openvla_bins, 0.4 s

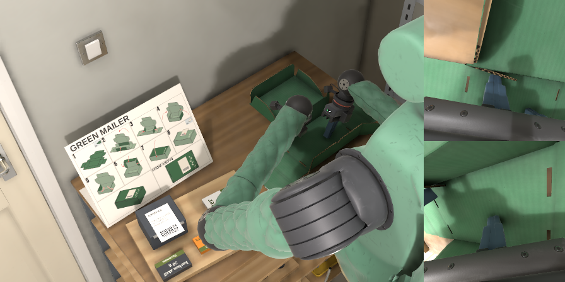R 404 -24 1976, -26 80 54, 74 -19 64, 0. L 276 -22 1959, 3 38 93, 77 -60 22, 0. Base. Camera 1515, -7 -65 -75

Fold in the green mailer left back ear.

128 128 128 128 128 128 0 131 121 105 125 130 127 1 128 128 128
